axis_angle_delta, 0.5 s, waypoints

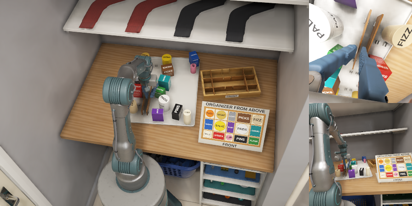R 453 39 60, 0 0 -100, -16 99 0, 12. Base. Camera -626 -467 1526, 56 25 -79, 29 -95 -9

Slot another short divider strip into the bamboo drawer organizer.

position: 0.1 -0.1 -3.1
base: 0.0 0.0 0.0
